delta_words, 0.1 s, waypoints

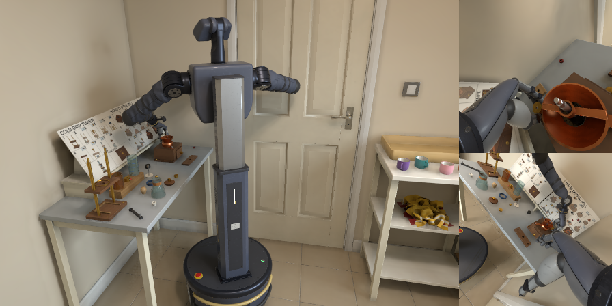R -42 493 1907, 0 100 0, -99 0 -12, 96, tips 15 -12 123, 21 106 124, 4 106 125, -13 107 122, -28 104 102. L -465 675 2022, 2 100 -2, -40 -1 -92, 17, tips 8 -29 124, 30 -57 126, 12 -65 125, -10 -42 62, -21 -41 56. Base. Camera 1541, -1 36 93, 100 3 0

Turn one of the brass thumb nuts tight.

R right 0 tipaway 0i500500500 L down 1 open 7t501504500i502497500m498496500r500500500l500500500 B500500500
